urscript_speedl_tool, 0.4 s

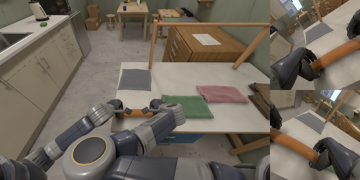R 101 550 320, -15 99 5, 0 -5 100, 42, tips 15 18 125, 21 75 125, 4 75 125, -12 76 122, -28 78 110. L -85 550 317, 15 99 5, 0 5 -100, 42, tips 15 -18 124, 21 -75 125, 4 -75 125, -12 -75 121, -27 -78 109. Base. Head 0 48. Camera 1416, 0 74 67, 100 0 0

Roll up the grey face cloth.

speedl(in_tool([0.001, -0.007, -0.004, -0.01, 0.00, 0.00]), a=5) # right
rq_move(143) # right
set_thumb([0.000, 0.000, 0.000]) # right
set_index([0.000, 0.000, 0.000]) # right
set_middle([0.000, 0.000, 0.000]) # right
set_ring([0.000, 0.000, 0.000]) # right
set_little([0.000, 0.000, 0.000]) # right
speedl(in_tool([0.000, 0.007, -0.004, 0.01, 0.00, 0.00]), a=5) # left
rq_move(144) # left
set_thumb([0.000, 0.000, 0.000]) # left
set_index([0.000, 0.000, 0.000]) # left
set_middle([0.000, 0.000, 0.000]) # left
set_ring([0.000, 0.000, 0.000]) # left
set_little([0.000, 0.000, 0.000]) # left
set_base([0.052, 0.000, -0.005])
set_head([0.00, 0.00])
